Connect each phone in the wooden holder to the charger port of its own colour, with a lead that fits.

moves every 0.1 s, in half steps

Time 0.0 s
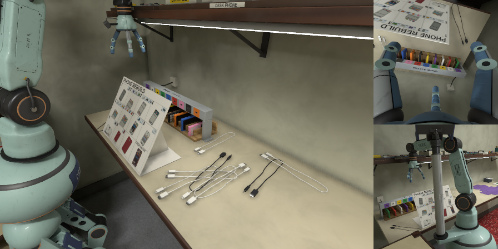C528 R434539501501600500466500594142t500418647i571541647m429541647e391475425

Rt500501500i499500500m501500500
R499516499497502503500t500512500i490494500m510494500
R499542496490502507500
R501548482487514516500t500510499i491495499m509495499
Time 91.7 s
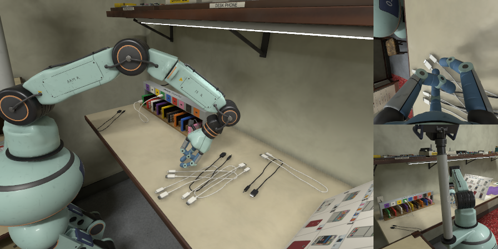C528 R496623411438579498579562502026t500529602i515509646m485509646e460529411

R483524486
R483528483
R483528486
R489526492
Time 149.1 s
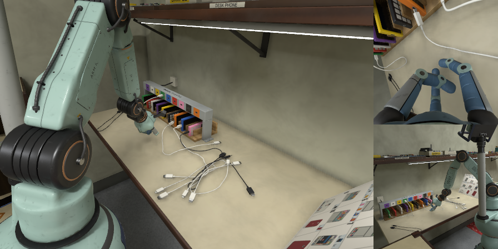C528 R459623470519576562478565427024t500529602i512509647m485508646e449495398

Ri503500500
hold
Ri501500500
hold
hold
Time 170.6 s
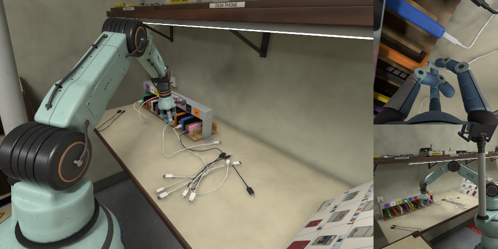C528 R480623489515599504422514439012t500523594i509502644m491502645e456516413

hold
R504500504
hold
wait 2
R503500503
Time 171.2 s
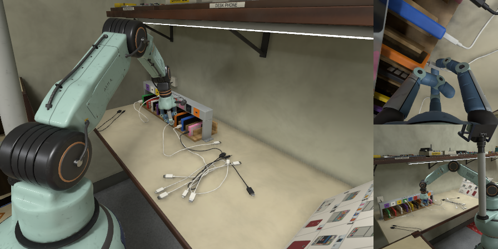C528 R480623489515599503422514439013t500523593i510503644m491503645e456516414

R501500501
R500500500
hold
Rt500506505
Rt500508504
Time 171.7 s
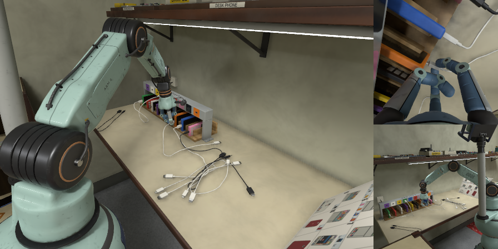C528 R480623489515599503422514439013t500524596i510503644m491503645e456516413

Rt500507503
Rt500502504
Rt500499504i502501500m498501500
Rt500498503i504502500m496502500
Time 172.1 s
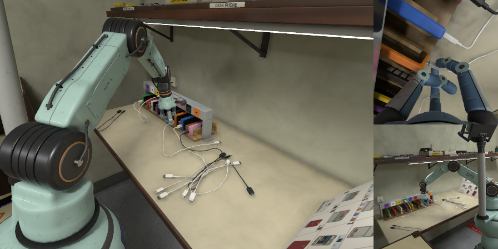C528 R480623489515599503422514439018t500530602i510503645m490503645e456516413

Ri504503500m496503500
Ri503502499m497502499
Ri499500501m501500501
Ri496500502m504499502
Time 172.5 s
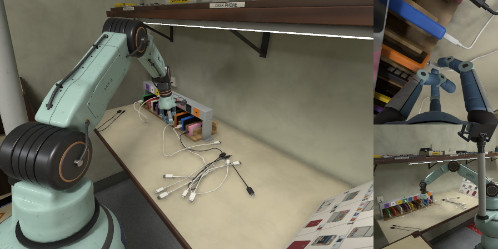C528 R480623489515599503422514439022t500529603i514505644m487505645e456516414

hold
Ri496500501
Ri497499500m504500500
Ri495499500m506500499
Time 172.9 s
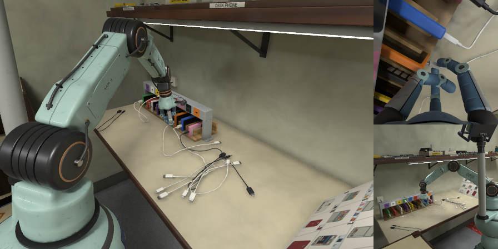C528 R480623489515599503422514439019t500529603i511505647m489505647e456516413

Ri493498499m508500498
Ri492498498m509500497
Ri491498496m509499495
Ri490498494m510499494
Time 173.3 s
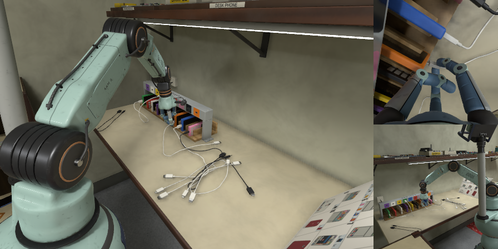C528 R480623489515599503422514439018t500529603i510505648m490505648e456516413

hold
R500498500
R500496500
R500494500
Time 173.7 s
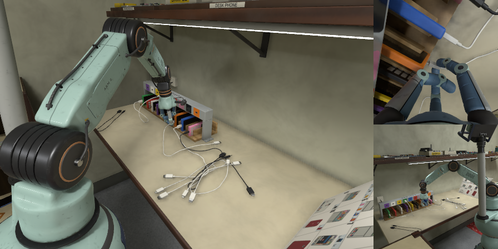C528 R480623489515599503422514439018t500529603i510505647m490505647e456516413

R499494499
R499494499
R499494499
R499494499
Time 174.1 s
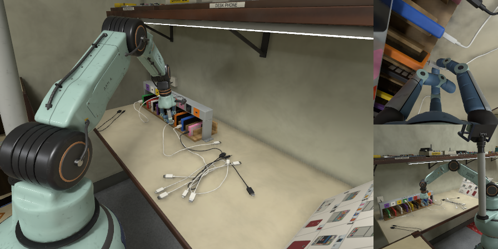C528 R480621489515599503422514439018t500529603i510505647m490505646e456515413

R500494500
R500494500
R500494500
R500494500
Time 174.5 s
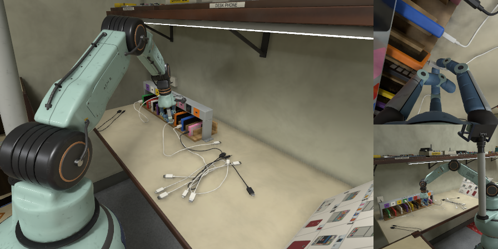C528 R480620488515599503422514439018t500529603i510505647m490505646e456515413

hold
R500498500
hold
hold
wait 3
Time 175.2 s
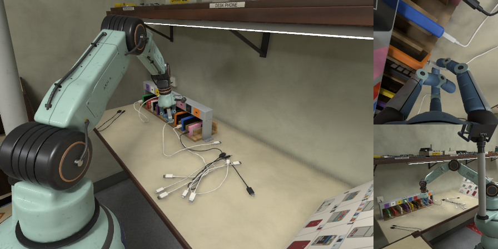C528 R480620488515599503422514439018t500529603i510505647m490505646e456514412

R500502500
hold
hold
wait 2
Ri502501500m498501500
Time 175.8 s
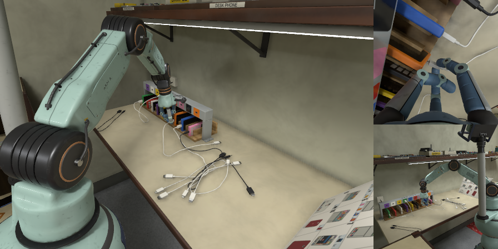C528 R480620488515599503422514439018t500529603i510505647m490505646e456514413

Ri504502500m496502500
Ri504503500m496503500
Ri503502500
Ri500501500m501500500
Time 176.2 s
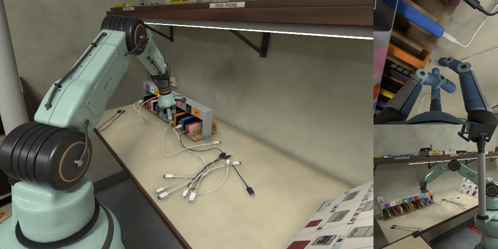C528 R480620489515599503422514439024t500529603i514507647m486508647e456514413

Ri498499500
Ri498499500
hold
hold
hold
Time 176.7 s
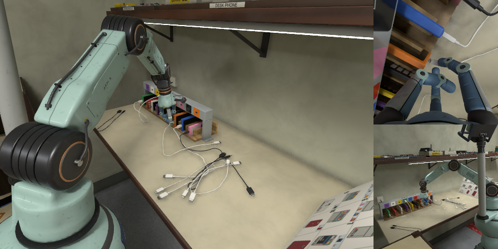C528 R480620488515599503422514439021t500529603i512507647m488507646e456514413

Ri503502500m497502500
hold
hold
hold
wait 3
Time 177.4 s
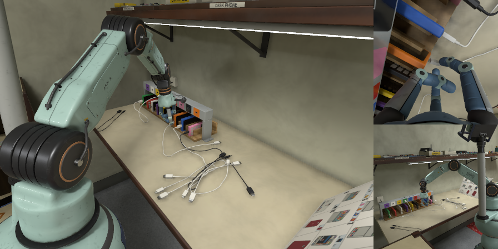C528 R480620488515599503422514439026t500529603i515508647m485509646e456514413

hold
hold
hold
hold
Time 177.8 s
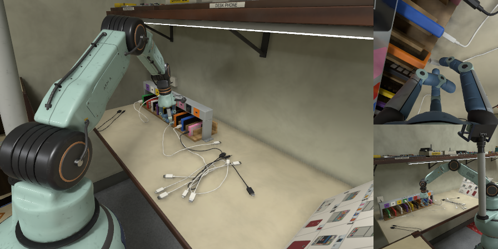C528 R480620488515599503422514439026t500529603i515508647m485509646e456514413

R499502499511500494500
R494504494524500481500
R490504490528500471500
R487504490527500470500
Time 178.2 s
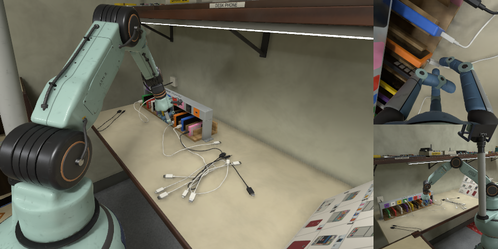C528 R479621488529594519426535442026t500529603i515508647m485509646e453508409

R486506492527500470500
R487508490527500470500
R489508489527500470500
R490508490528498469500
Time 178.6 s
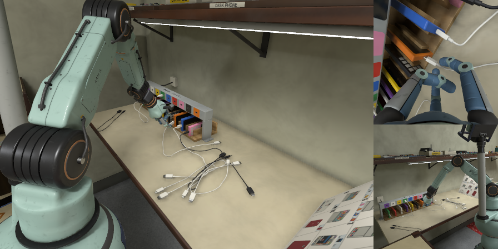C528 R477622486549579536437561451026t500529603i515508647m485509646e447505408

R490508493528498469500
R491508494528500469500
R491506497525500471500
R491504497521500476500
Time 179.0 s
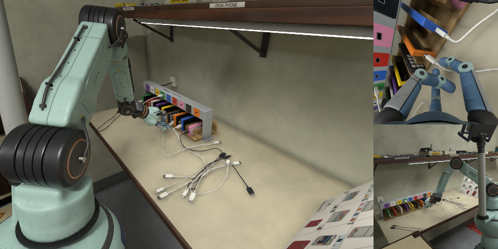C528 R475623485563559551453581465026t500529603i515508647m485509646e442509412

R496504496517500483500
R497502497510500490500
R500500500506500494500
hold
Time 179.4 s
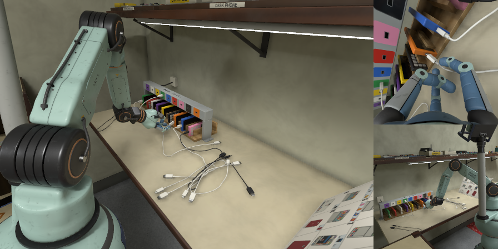C528 R475623485567550555459586470026t500529603i515508647m485509646e440512414

R500502500
hold
hold
hold
R506506503496498499500
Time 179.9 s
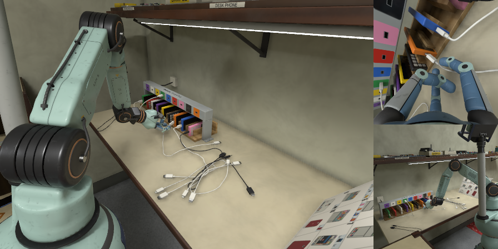C528 R475623485567550554459586470026t500529603i515508647m485509646e440513415

R510510507494494497500
R507508507
R503502503499498501500
R500500500
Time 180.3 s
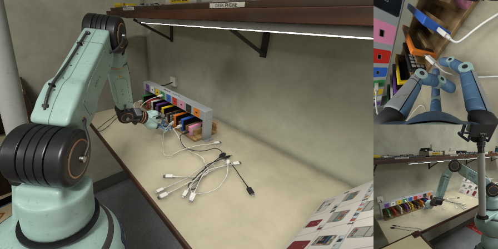C528 R476624486566551555461586467026t500529603i515508647m485509646e441513415

hold
hold
hold
Ri492496500m510494499
Ri483490492m517490492
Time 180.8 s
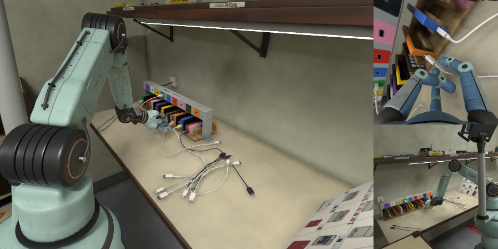C528 R476624486566552555460586467024t500529603i514508647m487508647e441513415

Ri484491491
hold
hold
hold
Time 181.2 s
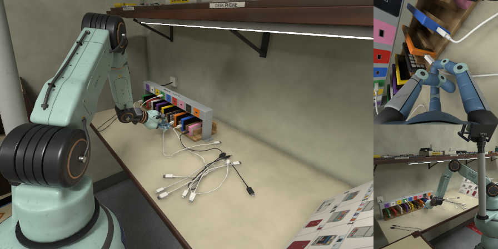C528 R476624486566552555460586467010t500529603i506500643m495500642e441513415

hold
hold
hold
R500498500496500504500
R500494500490500510500
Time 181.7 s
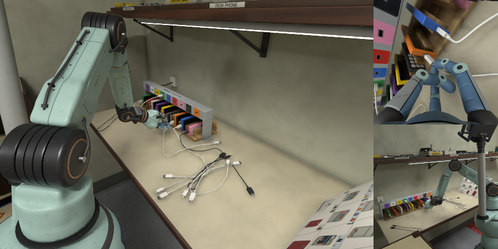C528 R476624486565554554458584465011t500529603i506500643m495500642e441513415

R500492500489500514500
R500492500487500516500
R500490500487500516500
R499490501487500516500
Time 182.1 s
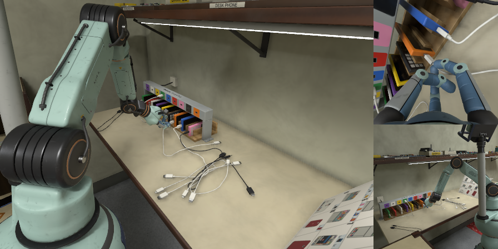C528 R476623486558566548449575458010t500529603i506500643m495500642e443508411

R499490501487500516500
R499492501490498516500
R501494501494498511500
R500496500496500507500
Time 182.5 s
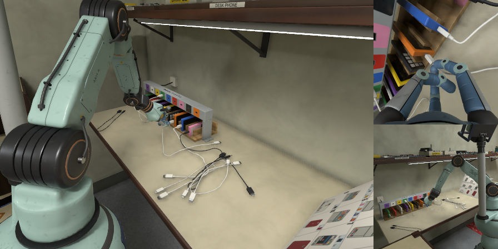C528 R476622486552573544443568453010t500529603i506500643m495500642e445505408

R499498501496500504500
R500498500
hold
hold
hold
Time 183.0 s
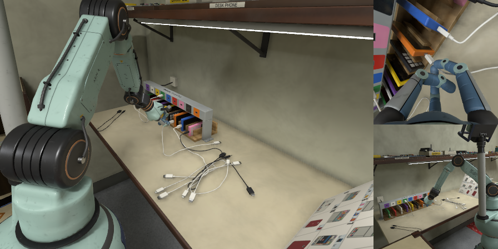C528 R476621486550575543442566452011t500529603i506500643m495500642e446504407

R501500501
R503500503
R504500504
R504500504
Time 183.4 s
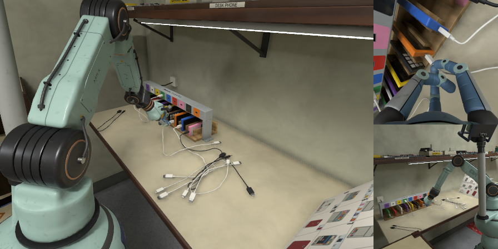C528 R476621486550575543442566452010t500529603i506500643m495500642e446504408

hold
R503500503
hold
hold
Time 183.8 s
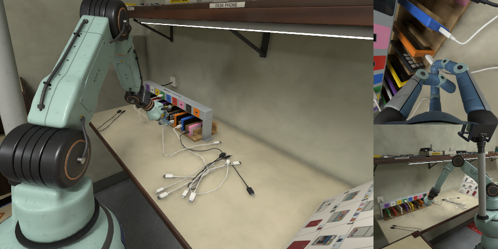C528 R476621487550575543442566452011t500529603i506501643m495501642e446504408

R506500503
R509500506
R509500506
R509500506
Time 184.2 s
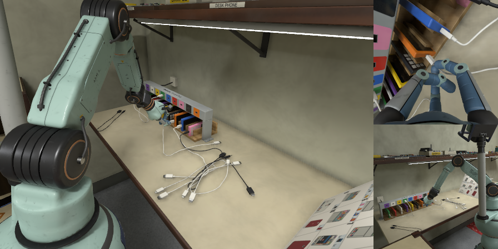C528 R477621487550575543442566452011t500529603i506502643m495502643e446505408

R509500506i487495492
Rm511495493
Rm512495492
hold
hold
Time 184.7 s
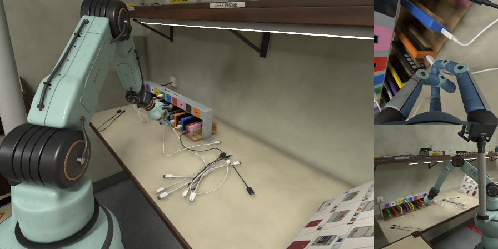C528 R477621487550575543442566452011t500529603i506502643m495502643e446505408

R510500507
R513500510
R516500510
R517498511
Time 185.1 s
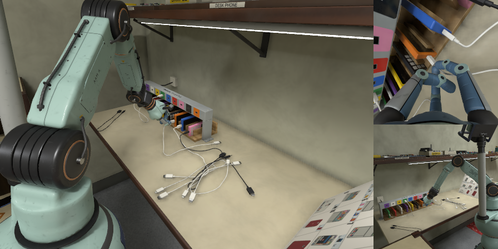C528 R478621488550576543442565452012t500529603i505504643m494503643e447505408

R517498511
R517498514
hold
hold
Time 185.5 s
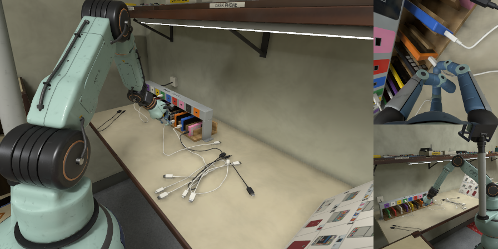C528 R478620488549576542442565451016t500529603i506508644m494507644e447505408

hold
hold
hold
hold
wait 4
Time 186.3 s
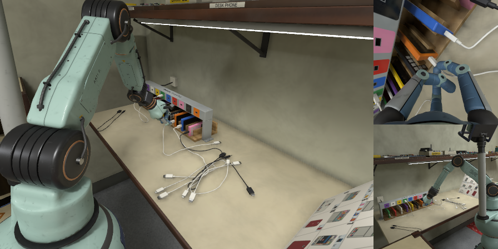C528 R478620488549576542442565451016t500529603i506508644m494507644e447505408

R509502506
R504504501
R501506499
R497504497
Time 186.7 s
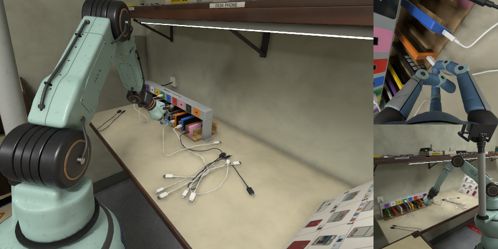C528 R478621488550576543442565452012t500529603i505503643m494503643e447505408

R499502499m513494492
Ri488496493m512496493
Rm512498493
hold
Ri505503501m493504502
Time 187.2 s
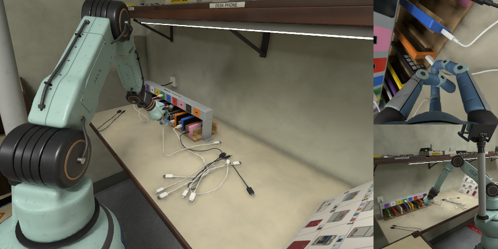C528 R478621488550575543442566452011t500529603i505502643m494501642e447505408

Ri513507500m485508502
Ri512506499m485508502
Ri511506501m491506502
Ri503502503m500502502
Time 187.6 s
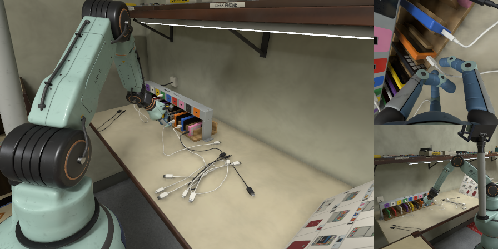C528 R478621488550575543442566452028t500529603i516507643m482508644e447505408

Ri499501503m503500502
Ri496499502m504499501
hold
hold
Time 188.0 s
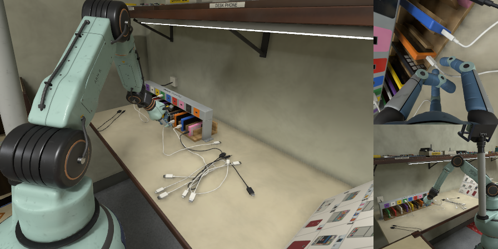C528 R478621488550575543442566452027t500529603i516509646m484509646e447505408

hold
R494476494
R487450487
R484428473503498500500
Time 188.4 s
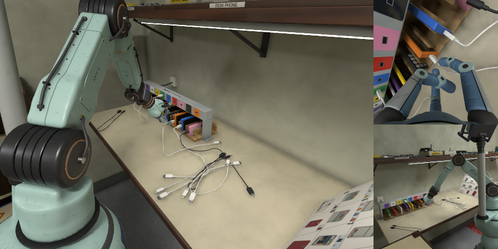C528 R477616487550575543442566452026t500529603i515508646m484509646e446501405

R494418460506494500500
R526428445507496499500
R561448431504502499500
R584472431503508500500
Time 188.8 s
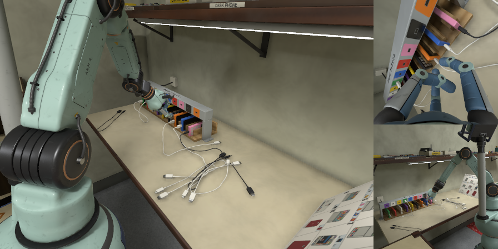C528 R481601475550573547444568454026t500529603i515508646m485509646e448489390

R593490437501510499500
R595504439499512499500
R600512441497514500500
R597522447497514500500
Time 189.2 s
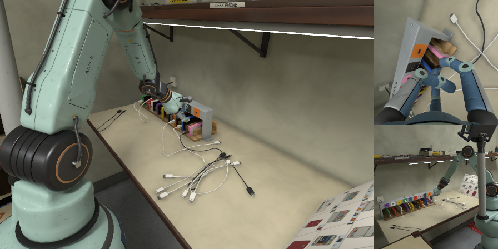C528 R502601462554573543440568459026t500529603i515508646m485509646e455486384

R596532451497514500500
R591546455496512501500
R584556462494510503500
R563560475494506503500
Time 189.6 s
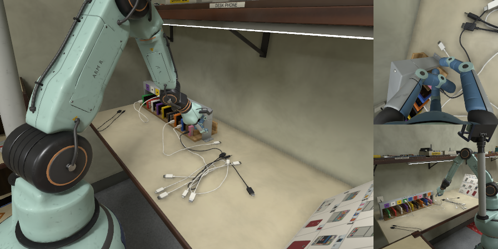C528 R520609453556574537436567462026t500529603i515508646m485509646e466491386

R542560488494502503500
R524552501494502503500
R511542506496500501500
R504524504
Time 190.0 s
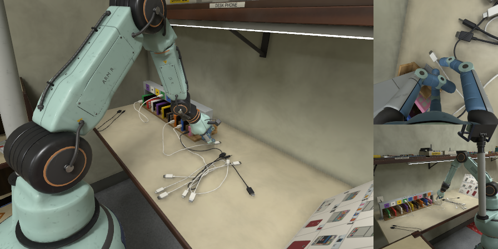C528 R528621451554577533433563461026t500529603i515508646m485509646e472499391

R501508501500500500500
R500500500
hold
hold
hold
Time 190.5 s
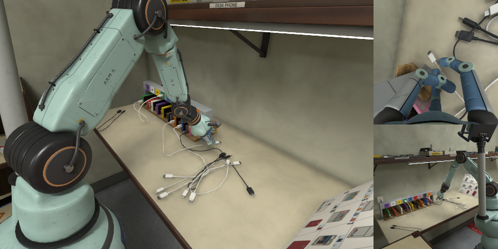C528 R528623451554577532434563460026t500529603i515508646m485509646e473500392

R503512514
R506522525499502501500
R509528531
R509526528500502500500
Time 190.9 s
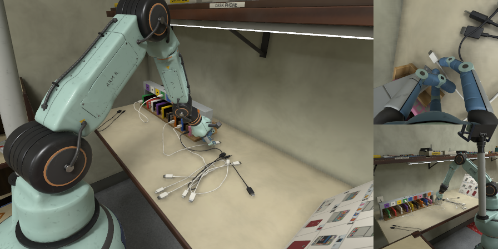C528 R529626454554578531433563460026t500529603i515508646m485509646e474504395

R504524516
R500520506
R499514501
R500514500i500502501m500502501
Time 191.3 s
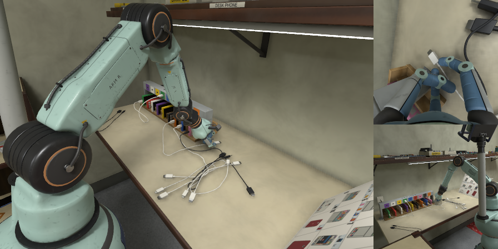C528 R530631457555578531433563461024t500529603i515506645m485506645e475508398

R501514501i501506503m500505503
R503514500i501510504m499509504
Ri503515505m497513506
Ri505519505m494518506
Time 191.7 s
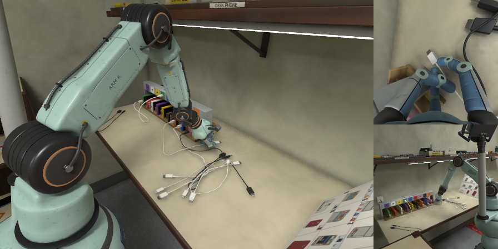C528 R530631457555577532433564461022t500529603i513505646m487505646e475508398

Ri507523505m493522505
hold
hold
R499522499i491494497m509494497
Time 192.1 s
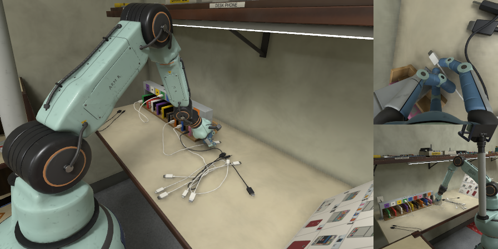C528 R531630458555577532433564462024t500529603i513508647m487508647e475508398

Ri481488488m519488488
hold
Ri491496494m509496494
Ri488497492m512496492
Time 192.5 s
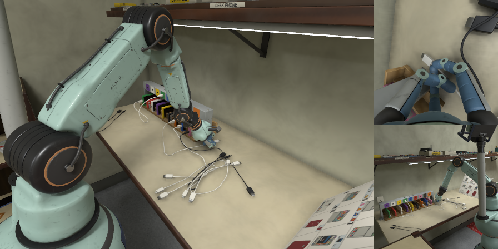C528 R530633457555578531433563461011t500529603i505498641m495498641e476509399

hold
hold
hold
hold
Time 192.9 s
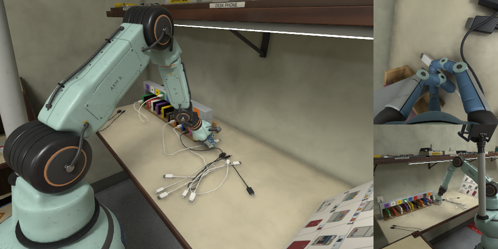C528 R530633457555578531433563461012t500529603i506497641m495497641e476509399

hold
hold
hold
R499500499
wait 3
